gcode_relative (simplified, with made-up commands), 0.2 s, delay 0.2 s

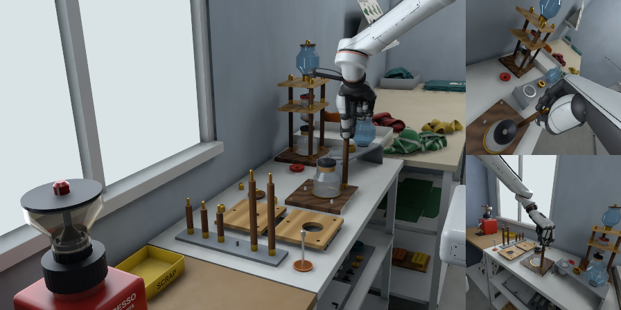R 514 -231 209, 1 0 -100, 17 -99 0, 6, tips 22 53 176, 34 81 179, 9 80 178, -14 61 80, -31 59 72. Base. Camera 121 1099 593, 50 -81 -31, -86 -51 -5

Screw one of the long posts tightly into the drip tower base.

G91 G1 X1.2 Y-0.2 Z-0.1 A0.3 B-0.2 C-22.9 S0.0
